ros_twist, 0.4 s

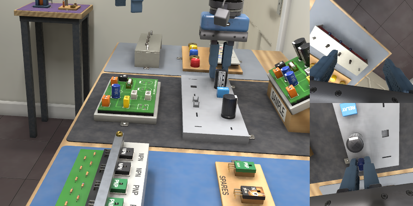R 634 -202 35, -1 0 -100, -86 50 0, 15. L 561 119 129, 0 0 -100, 0 100 0, 94. Base. Camera 120 -878 298, 44 82 -38, 89 -46 4

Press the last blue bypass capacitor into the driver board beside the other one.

right_twist: {linear: {x: -0.022, y: 0.000, z: 0.078}, angular: {x: 0.00, y: 0.00, z: -0.31}}
right_gripper: {position: 0.000}
left_twist: {linear: {x: 0.000, y: 0.000, z: 0.000}, angular: {x: 0.00, y: 0.00, z: 0.00}}
left_gripper: {position: 0.094}
cmd_vel: {linear: {x: 0.000, y: 0.000}, angular: {z: 0.000}}
